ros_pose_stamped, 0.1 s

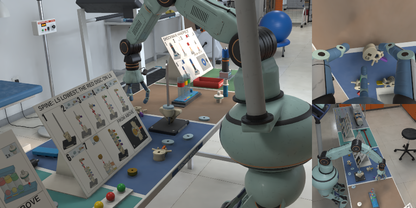R 545 -167 54, -1 0 -100, -79 61 1, 74, tips 0 -45 147, 39 23 146, -39 23 147. Base. Camera -329 1204 590, 46 -83 -32, -88 -47 -5
pose: {position: {x: 0.5446, y: -0.1672, z: 0.0542}, orientation: {x: 0.443, y: -0.897, z: -0.002, w: 0.003}}
gripper: {position: 0.0741}
thumb: {thumb_x: 0.0000, thumb_y: -0.0451, thumb_z: 0.1467}
index: {index_x: 0.0390, index_y: 0.0226, index_z: 0.1464}
middle: {middle_x: -0.0388, middle_y: 0.0227, middle_z: 0.1466}
base: {forward: 0.0000, left: 0.0000, turn_left: 0.000}

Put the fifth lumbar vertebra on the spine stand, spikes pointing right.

pose: {position: {x: 0.5450, y: -0.1641, z: 0.0382}, orientation: {x: 0.466, y: -0.885, z: -0.002, w: 0.003}}
gripper: {position: 0.0749}
thumb: {thumb_x: 0.0000, thumb_y: -0.0459, thumb_z: 0.1467}
index: {index_x: 0.0393, index_y: 0.0227, index_z: 0.1464}
middle: {middle_x: -0.0390, middle_y: 0.0229, middle_z: 0.1466}
base: {forward: -0.0001, left: 0.0001, turn_left: 0.000}
